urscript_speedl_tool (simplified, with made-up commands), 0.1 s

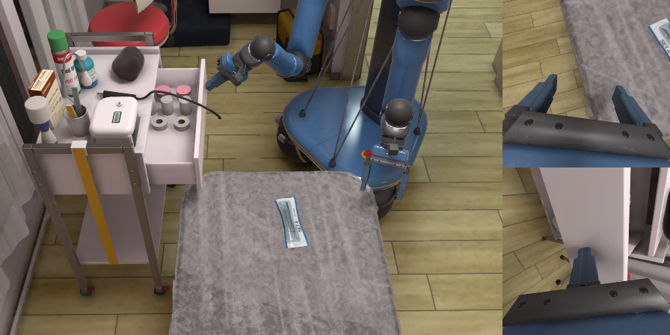R -132 1183 1452, -76 65 -2, -65 -76 -1, 0. L 368 1230 1049, -16 81 -56, -91 9 40, 94. Camera 1791, 0 73 68, 100 0 0

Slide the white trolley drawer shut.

right: speedl(in_tool([-0.004, 0.101, 0.119, 0.00, 0.00, 0.00]), a=5)
right: rq_move(255)
left: speedl(in_tool([0.000, 0.001, 0.000, 0.00, 0.00, 0.00]), a=5)
left: rq_move(0)
